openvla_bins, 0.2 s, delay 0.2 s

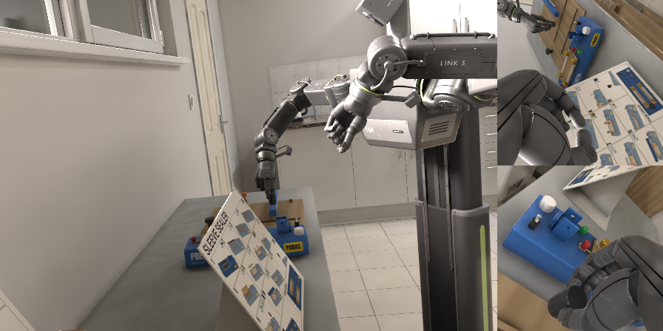R 77 101 1567, 12 98 19, -17 21 -96, 17, tips 13 23 104, 20 53 105, 5 52 105, -8 36 47, -18 35 43. L 182 -26 931, -42 91 -6, 6 -4 -100, 0, tips 15 -31 91, 16 -48 92, 6 -37 62, -8 -34 56, -18 -33 50. Base. Camera 535, -13 -98 -18

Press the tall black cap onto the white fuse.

141 131 105 124 98 123 8 128 128 128 128 128 128 128 128 128 128 128 128 128 128 128 128 128 128 128 128 128 0 128 128 128 128 128 128 128 128 128 128 128 128 128 128 128 128 128 128
